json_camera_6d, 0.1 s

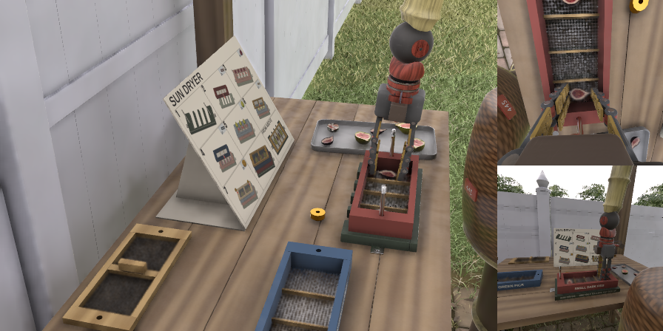R 300 2 1314, -5 87 49, -96 -18 22, 46. Camera 672, -2 -88 -47
{"arm": {"position": [0.300, 0.002, 1.314], "rotation": [-0.285, 0.455, -0.844, -0.957, -0.184, 0.223], "gripper": 0.046}}

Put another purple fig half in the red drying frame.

{"arm": {"position": [0.300, 0.001, 1.313], "rotation": [-0.284, 0.455, -0.844, -0.957, -0.184, 0.223], "gripper": 0.046}}
